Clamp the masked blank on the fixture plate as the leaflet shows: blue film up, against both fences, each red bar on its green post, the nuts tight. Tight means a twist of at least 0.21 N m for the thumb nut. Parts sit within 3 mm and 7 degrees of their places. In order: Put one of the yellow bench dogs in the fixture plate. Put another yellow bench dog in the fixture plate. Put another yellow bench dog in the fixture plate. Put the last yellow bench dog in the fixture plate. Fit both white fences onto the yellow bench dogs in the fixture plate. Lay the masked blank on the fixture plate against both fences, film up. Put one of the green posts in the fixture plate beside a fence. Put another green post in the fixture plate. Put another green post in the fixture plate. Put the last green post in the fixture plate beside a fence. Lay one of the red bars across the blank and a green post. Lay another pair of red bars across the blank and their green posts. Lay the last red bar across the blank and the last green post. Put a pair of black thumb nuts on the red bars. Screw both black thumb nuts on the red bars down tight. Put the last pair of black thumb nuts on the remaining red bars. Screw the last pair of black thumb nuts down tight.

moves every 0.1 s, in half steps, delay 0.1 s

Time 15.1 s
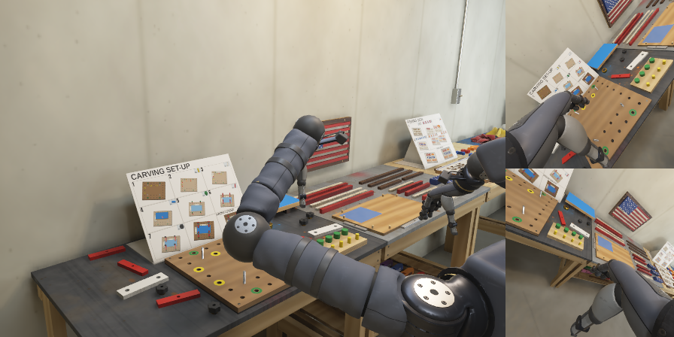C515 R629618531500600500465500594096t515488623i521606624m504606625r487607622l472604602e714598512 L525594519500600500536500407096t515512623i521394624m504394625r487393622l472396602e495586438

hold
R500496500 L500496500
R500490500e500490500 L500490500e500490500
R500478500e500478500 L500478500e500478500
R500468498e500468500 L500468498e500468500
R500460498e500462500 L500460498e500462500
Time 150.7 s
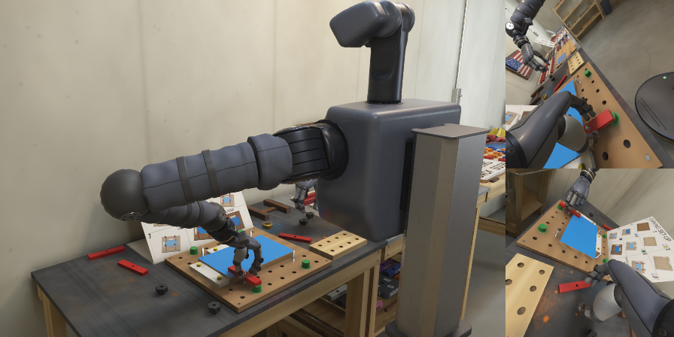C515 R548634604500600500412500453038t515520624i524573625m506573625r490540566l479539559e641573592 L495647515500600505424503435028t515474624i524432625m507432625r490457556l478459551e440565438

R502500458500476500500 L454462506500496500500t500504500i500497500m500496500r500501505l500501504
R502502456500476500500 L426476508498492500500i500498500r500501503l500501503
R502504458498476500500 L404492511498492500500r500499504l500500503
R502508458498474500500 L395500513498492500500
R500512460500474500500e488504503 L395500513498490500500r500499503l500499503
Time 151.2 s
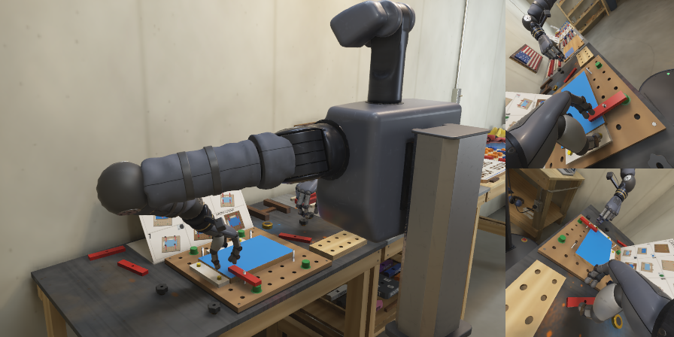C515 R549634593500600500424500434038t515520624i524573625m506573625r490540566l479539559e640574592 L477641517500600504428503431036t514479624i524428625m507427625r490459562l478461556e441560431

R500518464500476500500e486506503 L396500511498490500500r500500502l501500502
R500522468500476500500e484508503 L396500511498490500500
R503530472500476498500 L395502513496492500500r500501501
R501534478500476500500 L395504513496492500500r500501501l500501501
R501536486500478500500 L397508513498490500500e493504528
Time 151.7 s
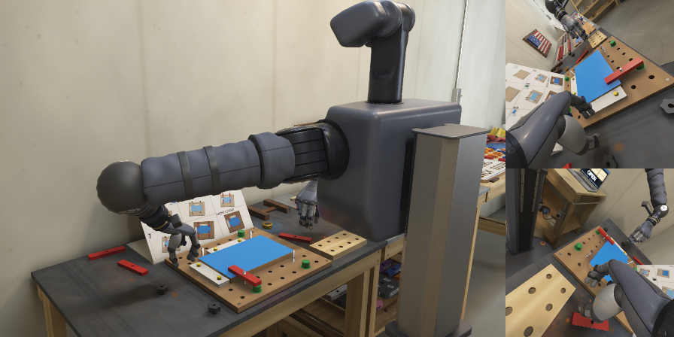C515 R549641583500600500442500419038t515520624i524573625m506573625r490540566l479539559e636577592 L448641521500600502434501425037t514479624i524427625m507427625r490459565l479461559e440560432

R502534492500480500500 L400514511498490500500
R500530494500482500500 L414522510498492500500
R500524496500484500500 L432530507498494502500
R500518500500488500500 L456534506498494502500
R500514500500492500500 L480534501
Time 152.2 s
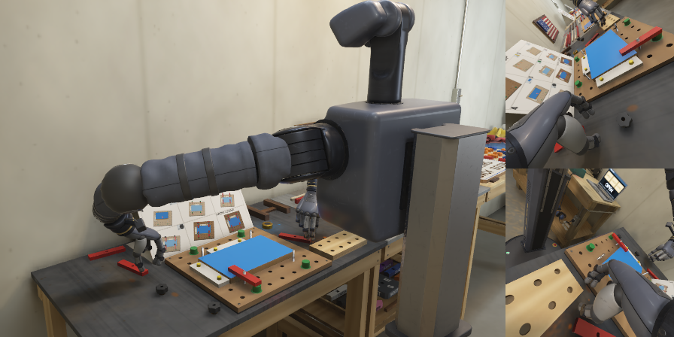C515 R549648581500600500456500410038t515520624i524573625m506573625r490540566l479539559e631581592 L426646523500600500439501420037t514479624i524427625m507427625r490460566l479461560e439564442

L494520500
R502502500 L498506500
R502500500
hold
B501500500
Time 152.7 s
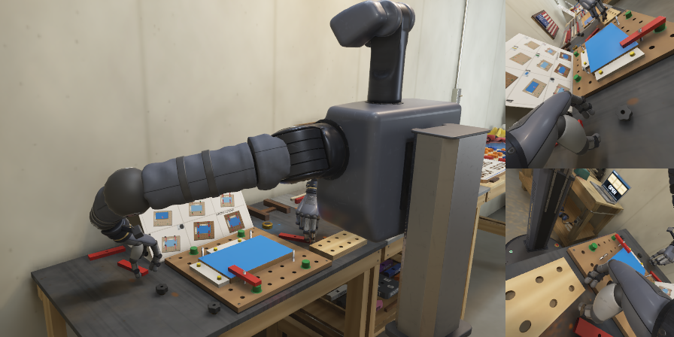C515 R549650582500600500459500409038t515520624i524573625m506573625r490540566l479539559e630582592 L423650523500600500441500419037t514479624i524427625m507427625r490460566l479461560e439566445

B510500500
B525500500
B538500500
B544500500
B542500500
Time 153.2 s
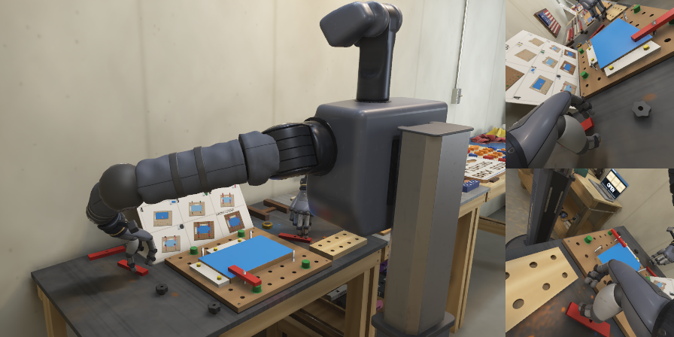C515 R543650591500600501459500409038t515520624i524573625m506573625r490540566l479539559e625582600 L416650533500600500441500419037t514479624i524427625m507427625r490460566l479461560e433566452

B532500501
B515500501
L507492490
hold
hold
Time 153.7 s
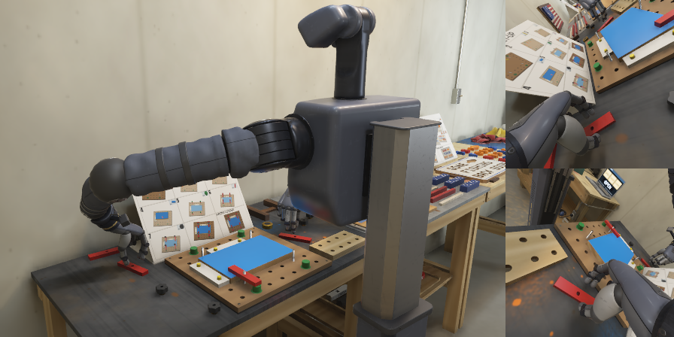C515 R536650601500600500459500409038t515520624i524573625m506573625r490540566l479539559e617582611 L410651542500600500441500419037t514479624i524427625m507427625r490460566l479461560e426566463

hold
hold
hold
hold
hold
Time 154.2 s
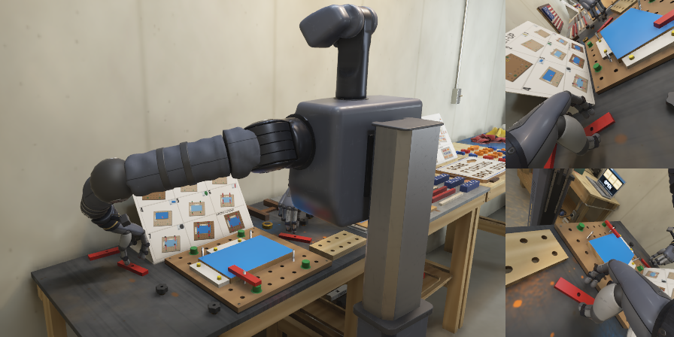C515 R536651601500600500459500409038t515520624i524573625m506573625r490540566l479539559e617582611 L410651543500600500441500419037t514479624i524427625m507427625r490460566l479461560e426566463

hold
L491496510
L481492523
L476496531
L474506533
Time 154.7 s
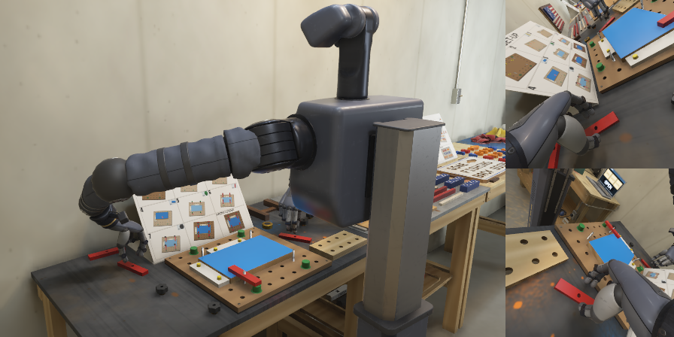C515 R536650600500600500459500409038t515520624i524573625m506573625r490540566l479539559e617582611 L408649545500600500441500419037t514479624i524427625m507427625r490460566l479461560e426567465

L479518523
L489524511
L496518502
L500506500
hold
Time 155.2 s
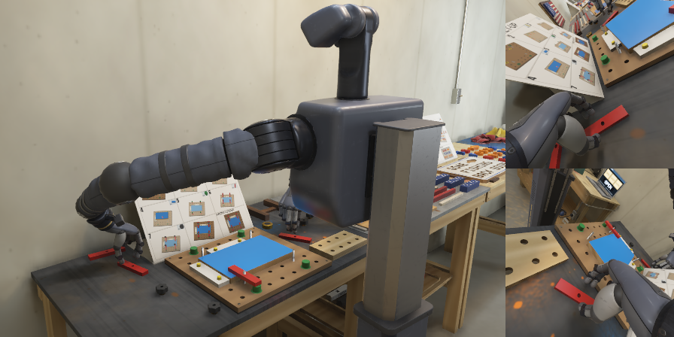C515 R536650600500600500459500409038t515520624i524573625m506573625r490540566l479539559e617582611 L404653549500600500441500419037t514479624i524427625m507427625r490460566l479461560e426571474

hold
L500500500
hold
R500502500 L500502500
R502508500 L500510500
R502518498 L500518500
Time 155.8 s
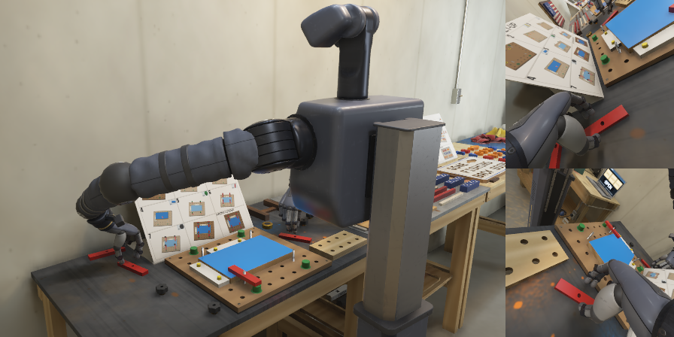C515 R536651600500600500459500409038t515520624i524573625m506573625r490540566l479539559e617582611 L404654549500600500441500419037t514479624i524427625m507427625r490460566l479461560e427571474

R502526500 L500522500
R500530500 L500522500t501497500i500504500m500504500
R500528500 L500516500t501489500i500511500m500512500
R500524500t500505500i500495500m500496500 L500510500i500511500m500512500
R500514500t500512500i500488500m500489500 L500504500t500492501i500505500m500505500
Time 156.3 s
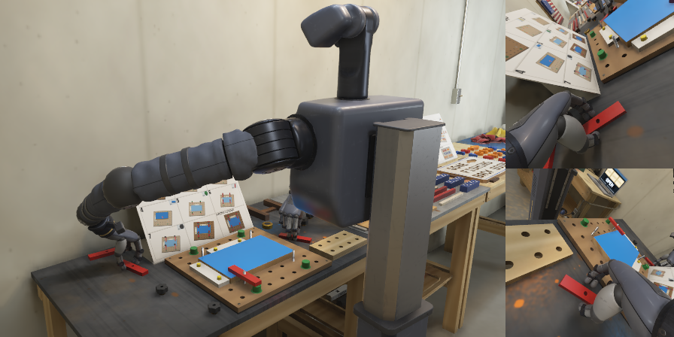C515 R536658600500600500459500409038t515520624i524573625m506573625r490540566l479539559e616585610 L404659549500600500441500419023t515473624i524434625m507435625r490460566l479461560e427574476

R500508500t500512500i500488500m500489500 Lt500499500
Rt500505499i499498499m500498499 Lt501493498i499503499m499504498r500500499l500499498
Rt501510497i499497498m500498498r500500497l500501498 L500504500t501487495i499507497m499508496r500500497l501500497
Rt501516494i499494497m499495497l500500497 Lt501484494i499508497m499508496l501499497
Rt501516495i499492498m499493498r500500497l501500497 Lt501483495i499509498m500509497r500500497l501499497
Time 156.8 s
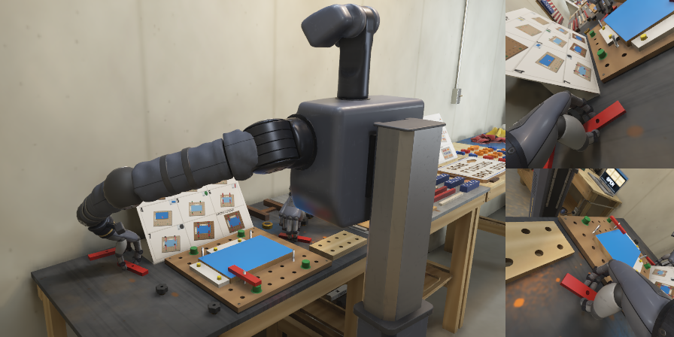C515 R536659600500600500459500409021t515530624i524565625m507565624r490540565l479539558e616586609 L404659549500600500441500419020t515471624i524437625m506437625r490460564l479461558e428574476

Ri499491498r500500497l501501498 Lr500500497
Rm500493498r500500497l501501498 Ll500500498
R500498500i499492498r500500497l500500498 L500498500r500500497l500500498
R500488500r500500497l500500498 L500484500
R500472498500502500500 L502462498500502500500r500499497l500499498e491472486
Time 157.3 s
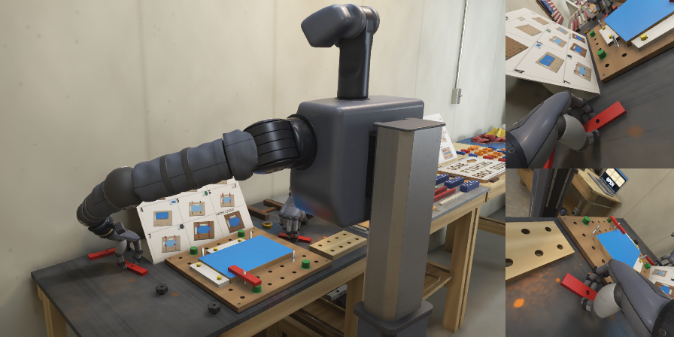C515 R536659600500600500459500409019t515530624i524564625m506565625r490540560l479540554e616586609 L404659549500600500441500419019t515471624i524437626m507437625r490460559l479460554e428574476

R499454490500508500500r500501497l500501498 L510438491500504500500
R499442478500512500500 L521426481500506500500
R496442456500516500500 L544438462500508500500r499499499l500499498
R491450436500518500500r499501499l500501499e520480503 L567456446500510500500
R488464421500520500500e514486501 L588478455500510498500
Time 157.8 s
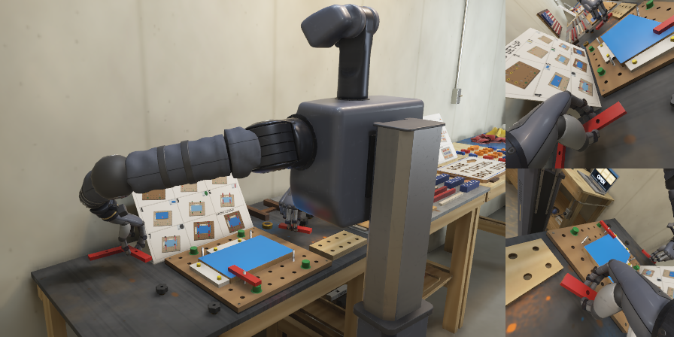C515 R536646593500600500450500413019t515530624i524564625m506565625r490541557l479541552e620582610 L411644544499600500437499423019t515471624i524437626m507437625r490458557l478459551e426565465

R488478413500520500500 L601494479500508498500r500499499
R489490408498520500500r500502499 L605500511500510498500
R489496408498520502500 L602500537500510500500e495498522
R487500411498518502500 L597500555500510500500
R488500415500518500500 L589498562500510498500
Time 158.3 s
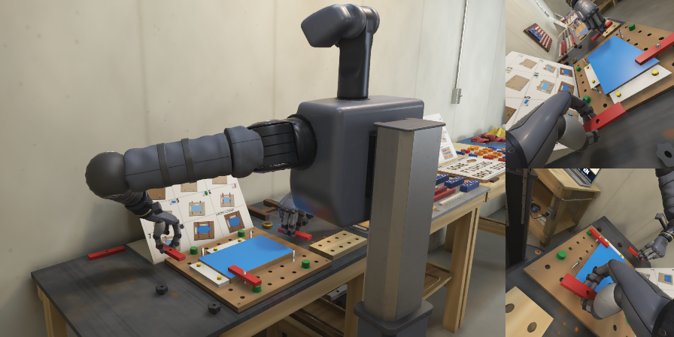C515 R532642569500600500435500424019t515530624i524564625m506565625r490543556l478542551e622582610 L438642544499600500430499429019t515471624i524437626m507437625r490457556l478458551e426561457

R490500422500516500500 L581500556500508498500
R491500436498514500500 L569500549500506500500
R496504454498512500500 L550504535500506500500
R499506472500508500500 L531506522e500502530
R499506488 L517506511
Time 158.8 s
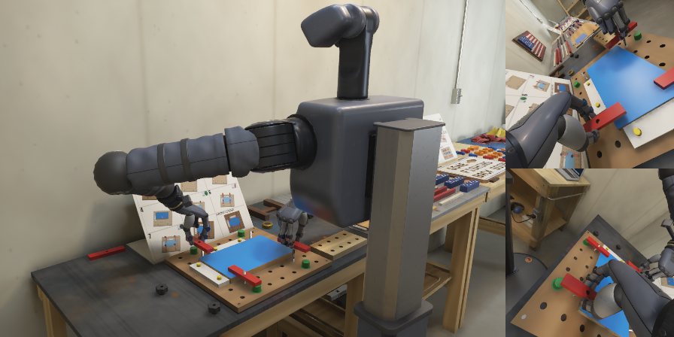C515 R530643552500600500425500433019t515530624i524564625m506565625r490543556l478542551e617590607 L456643557500600499425499434019t515471624i524437626m507437625r490457556l478458551e425564471

R500504494 L506502504
hold
L500500500
L500500500500502500500
hold
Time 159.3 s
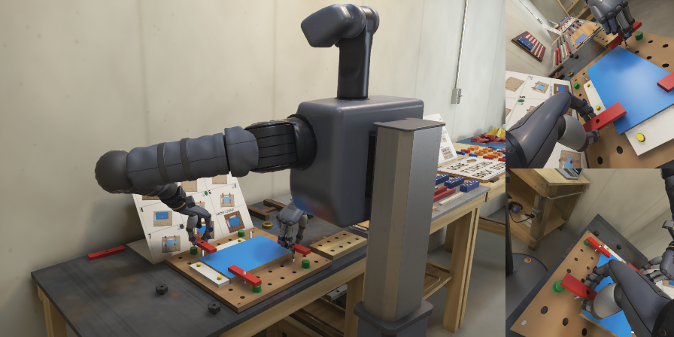C515 R530644551500600500425500434019t515530624i524564625m506565625r490543556l478542551e616591607 L457644558500600500425500434019t515471624i524437626m507437625r490457556l478458551e425564473

hold
R502502500498502502500 L500504500498500496500
R502504500498504504500 L498510502498500492500
R502506500498502504500 L500514502498500492500
R502508500 L500514500
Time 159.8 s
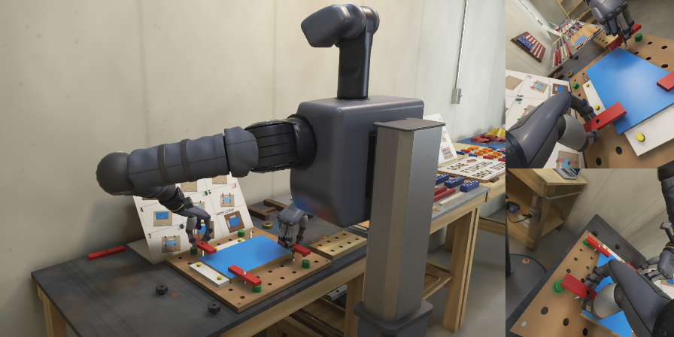C515 R530644551498600499424498435019t515530624i524564625m506565625r490543556l478542551e617591606 L457645559504600498425502434019t515471624i524437626m507437625r490457556l478458551e425566474

R502512500 L500514500500500500500
R500514500 L500514500
R500514500 L500514500
R500514500 L500514500
R500514500
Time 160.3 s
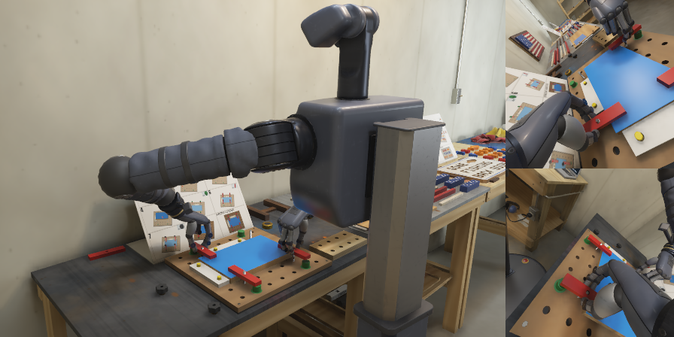C515 R530648551498600499424498435019t515530624i524564625m506565625r490543556l478542551e618592605 L457649559504600498425502434019t515471624i524437626m507437625r490457556l478458551e426568475

R500514500
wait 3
R500502500t501510497i499494498m500494498 Lt502487497i499506498m499506498
Rt500504499i500498499m500498499 Lt501496499i500502499m500502499
R500500500t500499500i500501500m500501500 Lt500501500i500499500m500499500
Rt500498500i500502500m500502500 Lt500502500i500498500m500498500
Rt500497500i500503500m500503500 Lt500503500i500497500m500497500
Rt500496500i500504500m500504500 Lt500504500i500496500m500496500
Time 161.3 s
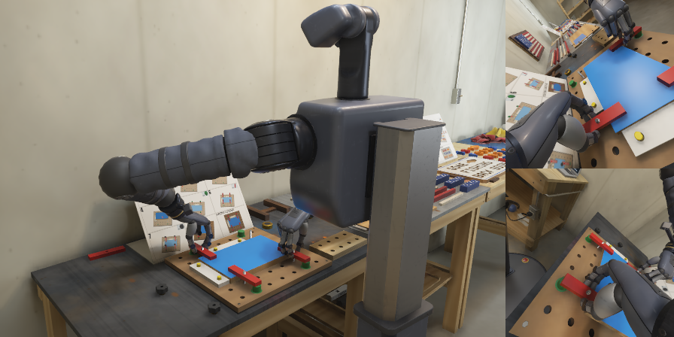C515 R530650551498600499424498435023t515528624i524566625m507566625r490543556l478542551e618593605 L457650559504600498425502434023t515473624i524436626m507436625r490457556l478458551e426568476

Rt500495500i500505500m500505500r500498503l500499501 Lt500506500i500493500m500493500r500500503l500501504
Rt500496500r500499503l501498505 Lt500503500r500501504l500501503
Rt501497500r500498506l500499504 Lr500502507l501502505
Rr500499504l500499503 Lr500501504l500500503
Rl500500502 Lr500499503l500500503
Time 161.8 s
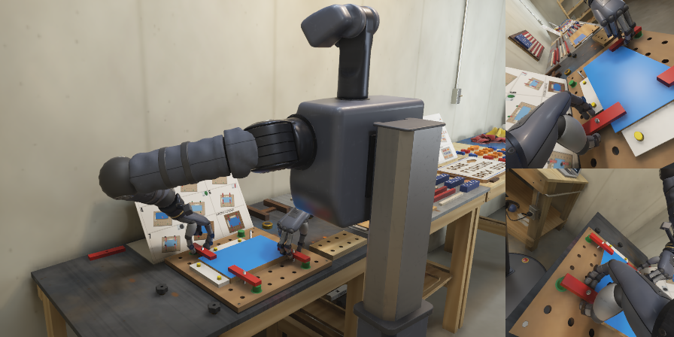C515 R530650551498600499424498435034t514523624i524571625m507572625r490542559l479540554e618593605 L457650559504600498425502434035t515479624i524429626m507429625r490458559l478459554e426568476

Rr500500502 L500498500r500500502l500500502
R500496500r500500502l500500502 L500494498r500500502
R500486500r500500502 L500480498l500500501
R502474500r500500502l500500502 L500462500r500501501l500500501
R502462502r500500502 L494442496500494502500r500501501
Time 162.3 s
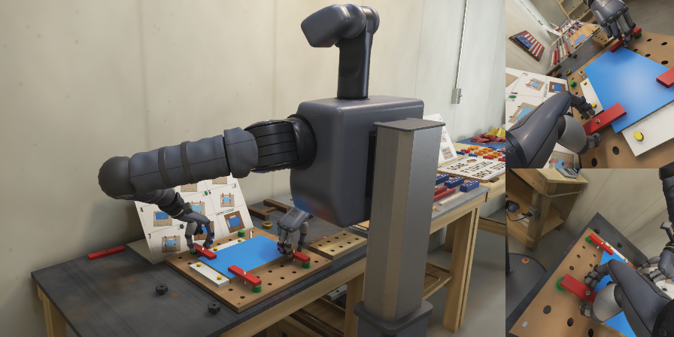C515 R530649551498600499424497435035t515522624i524572625m507572625r490541564l478540558e618593605 L457648559504600498425502434035t515478624i524428626m507428625r490459565l478460558e426568475

R500454506t500496500i500504500m500504500l501500501 L485430489502488504500t500496500i500505500m500504500r500501501l501501502e494460464
R501450520 L462434470502484504500t500489500i500511500m500511500l501501501e497460442
R504450538 L437446451500482506500t500496499i500503499m500502499e502466426
R505458556 L421466442500480506500t500499500i500503500m500502500e508474421
R506470570500502498500 L415484442502480506500t500497500i500503500m500504500
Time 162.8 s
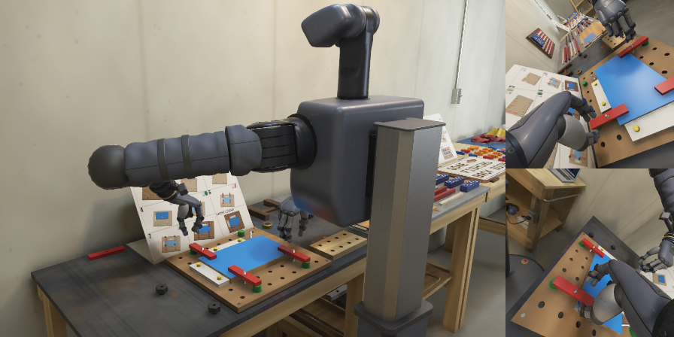C515 R531636556498600499424497435042t515519624i524575625m507576625r490541566l479540559e620586608 L449632552500600500432500426021t515471624i524436625m507435625r490460566l479461559e425559462

R508480578 L409496451500480508500t500498500m500504500
R508488580 L404500463498480508500t500496500m500504500
R508492582 L399502487500480508500i499502499m500502499
R506496582 L396502509500478506500t501492498i499505499m499504499r500500498l500500498
R506498582502500498500 L399500529498478506500t501500500i500501500m500501500r500500501l500500501
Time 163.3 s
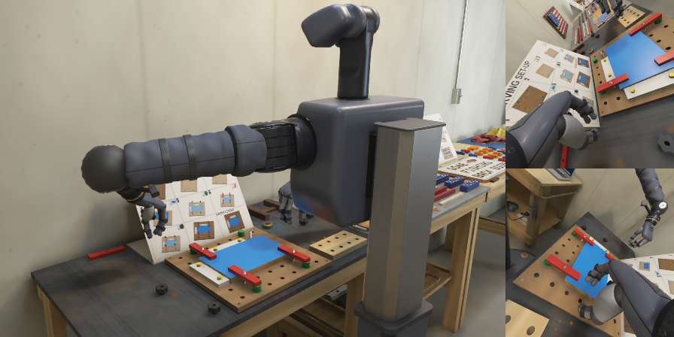C515 R533631576498600499423498436043t515518624i524576625m507576625r490541566l479540559e627577610 L423630541494600500448497415015t515469624i524439625m507439625r490460566l479461559e428556449

R508500582 L404500545498480508500t500495499i500502500m500503500r500500499l500500499e487504557
R508500580 L411502557501480510500t499502502i501497501m500498501r500500501l500500501e486502571
R508500580 L415502564501480510500t499502501
R508500580 L417510566498478508500
R508500578 L419522566498478508500t500501500
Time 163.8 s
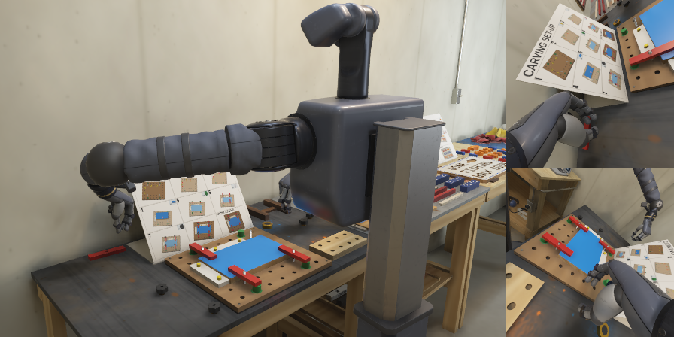C515 R534631599499600499423499436043t515518624i524576625m507576625r490541566l479540559e629574610 L397630553488599498466494406012t515466624i524440626m506440625r490460566l478461559e425558465

R506500576502502498500 L427542562498480508500
R506502572 L437558555499480510500
R505504560e486494509 L456570538499482510500
R504506548 L475572523498484508500e519536559
R504510530 L489558511498488506500
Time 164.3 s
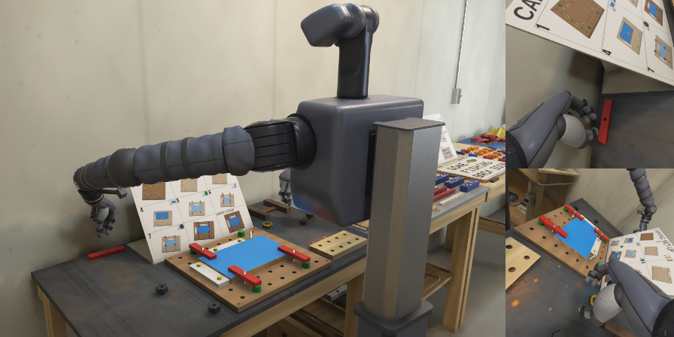C515 R536631618500600500423500436043t515518624i524576625m507576625r490541566l479540559e627573611 L379642568483598493485490402014t515467624i524439626m506439625r490460566l478461559e427567489

R503514516 L496540506500492504500
R502512506 L500526500500496502500
L500510500500498502500
R500500500
hold
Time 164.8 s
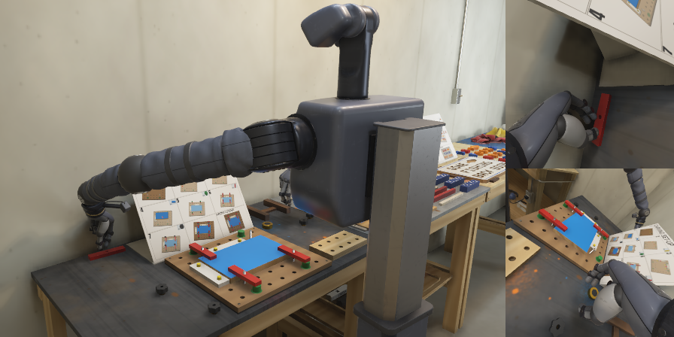C515 R537634623500600500423500436043t515518624i524576625m507576625r490541566l479540559e625574612 L377652569480598491493489401014t515467624i524439626m506439625r490460566l478461559e430572495

hold
L500510500
L500520500
L502520500
L500512498
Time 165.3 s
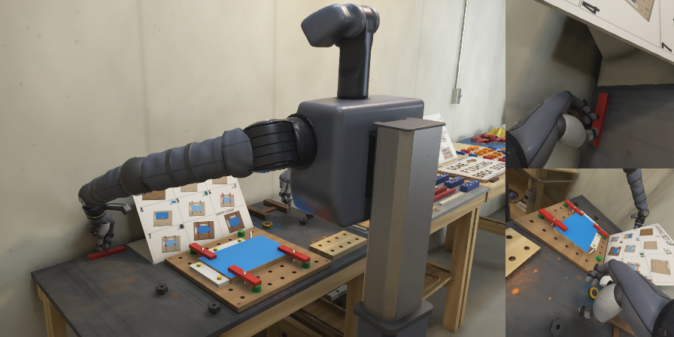C515 R537634623500600500423500436043t515518624i524576625m507576625r490541566l479540559e625574612 L377655569480598491492489401014t515467624i524439626m506439625r490460566l478461559e431574496

L504506494
L507506488
L513506479
L519502473
L517502473
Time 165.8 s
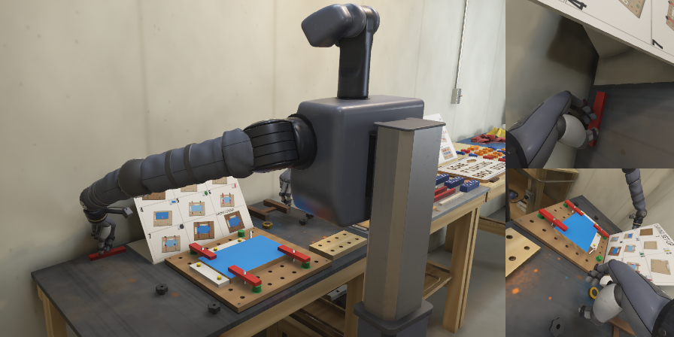C515 R537634623500600500423500436043t515518624i524576625m507576625r490541566l479540559e625574612 L378656567480598491493490401014t515467624i524439626m506439625r490460566l478461559e430574493

L513502479i500499500
L507500490
L504496496
L502492500
L500488500t500504500i499496500m500496500
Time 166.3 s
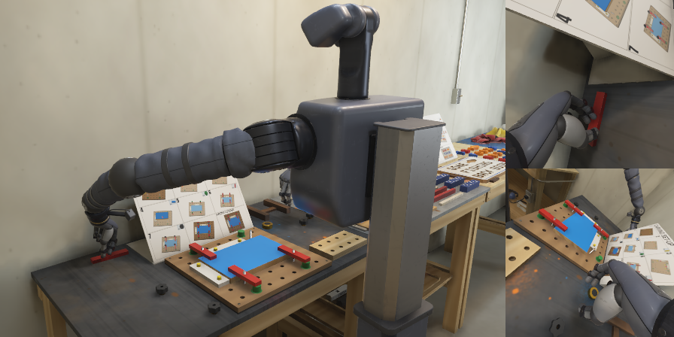C515 R537634623500600500423500436043t515518624i524576625m507576625r490541566l479540559e625574612 L381656563480598491492489401014t515468624i524438625m506439625r490460566l478461559e428571486

L500490500t500512500i500488500m500488500
L500492500500498500500
L500490502500494498500i500493500
L500486502502490498500
L500490502504482496500e496484494
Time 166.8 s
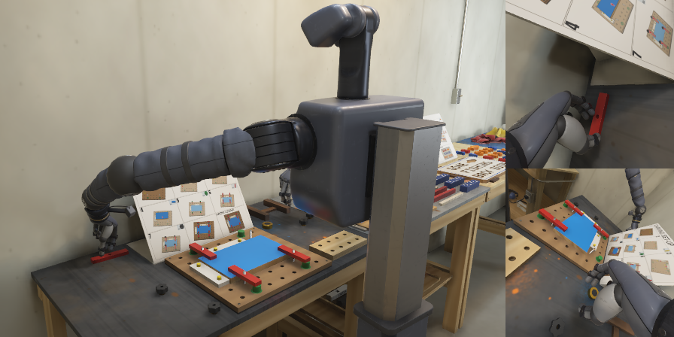C515 R537634623500600500423500436043t515518624i524576625m507576625r490541566l479540559e625574612 L381654563480598491494489401035t515478624i524428626m506428625r490460566l478461559e427570485

L500492504504474492500e496484502
L502496506506468492500e496484502
L505498510508466492500
L504500508508466492500
R500500500 L502500508508466492500
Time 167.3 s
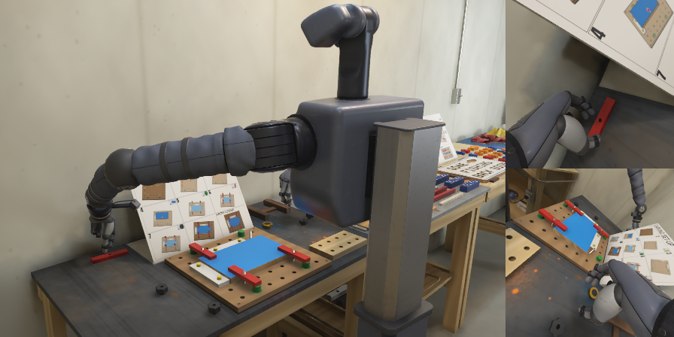C515 R537634623500600500423500436043t515518624i524576625m507576625r490541566l479540559e625574612 L382652564490599492519494402038t515479624i523427626m506427625r490460566l478461559e426566484

L502502506508464494500
L502504506508466494500
L502506504508468494500
L502506502506472496500e501482510
L500504500506480498500
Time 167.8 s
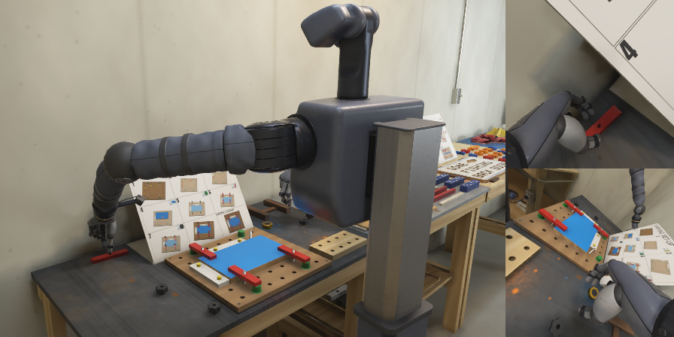C515 R537634623500600500423500436043t515518624i524576625m507576625r490541566l479540559e625574612 L383653566498600497548498412038t515479624i523427626m506427625r490460566l478461559e426562486

L500502500504486498500
L500502500502492498500
L500500500500496500500e500510494
L500500500500498500500e500510494
hold
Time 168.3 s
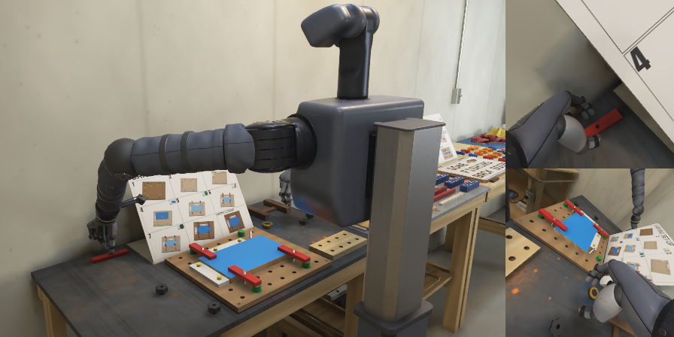C515 R537634623500600500423500436043t515518624i524576625m507576625r490541566l479540559e625574612 L383653566500600500558500419038t515479624i523427626m506427625r490460566l478461559e426561486

L500500498
hold
L500502500
L500510502
L500518502500498500500
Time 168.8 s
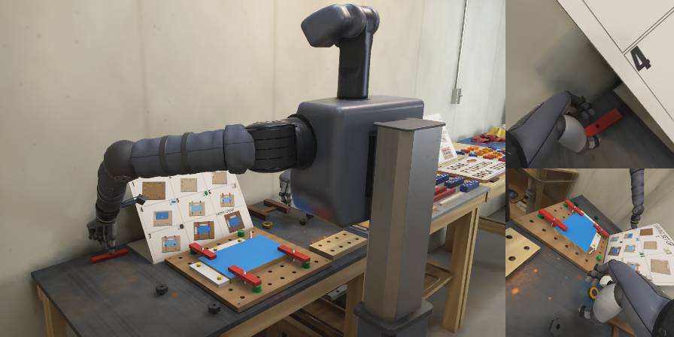C515 R537634623500600500423500436043t515518624i524576625m507576625r490541566l479540559e625574612 L383654566500600500559500419038t515479624i523427626m506427625r490460566l478461559e426562486

L500522502
L500522502t500495500i500505500m500504500
L500518500t500487500i500512500m500512500
L500510500t500491500i500509500m500509500
Lt501494499i500503499m500503499r500500499
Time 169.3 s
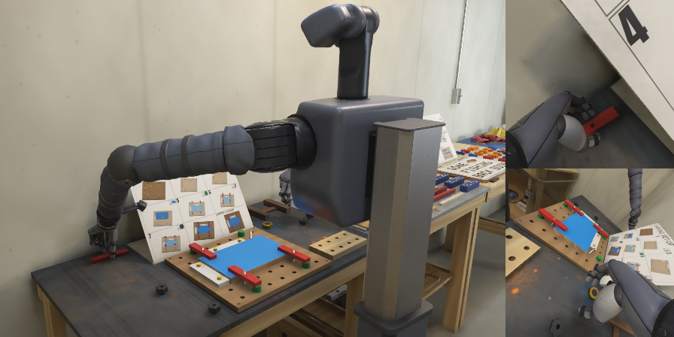C515 R537634623500600500423500436043t515518624i524576625m507576625r490541566l479540559e625574612 L383659567500600500559500419028t515474625i523432626m506432626r490460566l478461559e427565488

Lt501491497i500502498m500502498r500500497l501499498
Lt502485495i499506498m500505497
Li499507498m500506497r500500497l501500497
Lt501486496i499509498m500508497r500500497l500500498
Lr500500497l500500498
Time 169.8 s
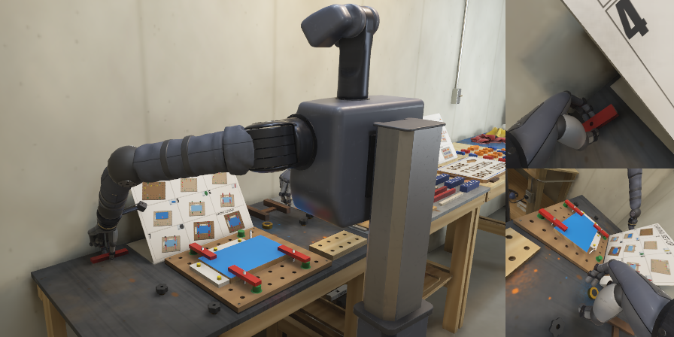C515 R537634623500600500423500436043t515518624i524576625m507576625r490541566l479540559e625574612 L383659567500600500559500419019t515469624i524435625m506435625r490460563l479460557e427565489

L500498500r500500497l500500498
L500482498500502500500r500500497l500499498
L502462496500506500500
L513444483500512500500r500499498l500499498
L528434469500520500500e487452439
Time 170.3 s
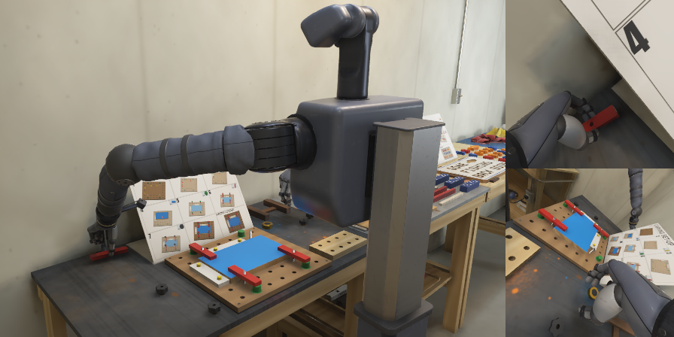C515 R537634623500600500423500436043t515518624i524576625m507576625r490541566l479540559e625574612 L383656566500600500558500418019t515470624i524436625m507435625r490460559l479459554e426563486

L545442448500526500500
L563456431500530500500r499499499l500499498
L570472420500530498500
L574484418500530498500
L578494418500530498500m499507498r500499499
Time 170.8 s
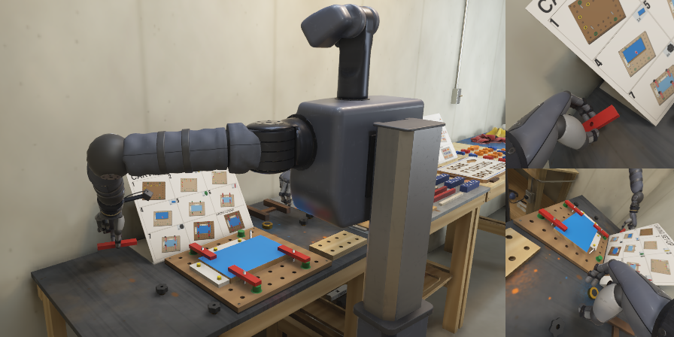C515 R537634623500600500423500436043t515518624i524576625m507576625r490541566l479540559e625574612 L396642552499600500537500407019t515470624i524436625m507435625r490459557l478458551e425554463

L580498424500530498500
L589500437500530498500
L600502453500532498500
L607502476498532498500
L608500502498530500500e498498502
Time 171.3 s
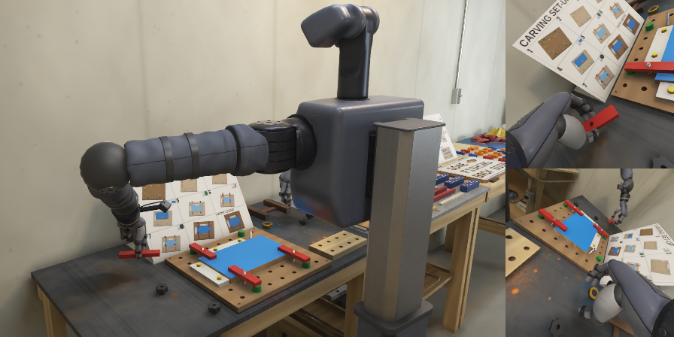C515 R537634623500600500423500436043t515518624i524576625m507576625r490541566l479540559e625574612 L419642534500600501510501400019t515470624i524436625m506435625r490458556l478458551e430554441

L604500531500530500500e486494533
L599500549500530498500
L591500561500530498500
L586500570500530498500
L582500574500530500500
